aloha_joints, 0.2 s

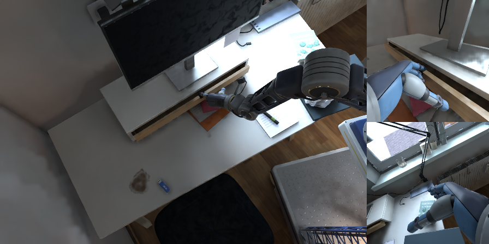R joints -14 12 -14 140 -60 -42 120, 621 13 321, 13 90 -43, 92 -27 -30, 81, tips 13 -10 103, 18 89 104, 3 90 105, -11 90 102. L joints 66 60 7 104 -24 -41 63, 577 630 77, 75 -5 -66, -7 -100 -1, 61, tips 13 11 103, 13 -89 104, 5 -37 62, -8 -34 55. Torso joints 537. Camera 84 819 1038, 38 -4 -93, -24 -97 -6
[1.158, 1.044, 0.114, 1.816, -0.414, -0.720, 1.100, 0.75, 0.013, 0.011, 0.103, 0.013, -0.089, 0.104, 0.005, -0.037, 0.062, -0.008, -0.034, 0.055, -0.243, 0.202, -0.250, 2.437, -1.054, -0.730, 2.099, 1.00, 0.013, -0.010, 0.103, 0.018, 0.089, 0.104, 0.003, 0.090, 0.105, -0.011, 0.090, 0.102, 0.537]

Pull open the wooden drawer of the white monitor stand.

[1.150, 1.068, 0.113, 1.795, -0.404, -0.724, 1.095, 0.75, 0.013, 0.010, 0.103, 0.014, -0.089, 0.104, 0.005, -0.037, 0.062, -0.008, -0.034, 0.055, -0.243, 0.202, -0.250, 2.437, -1.054, -0.730, 2.098, 1.00, 0.013, -0.010, 0.103, 0.018, 0.089, 0.104, 0.003, 0.090, 0.105, -0.011, 0.090, 0.102, 0.537]
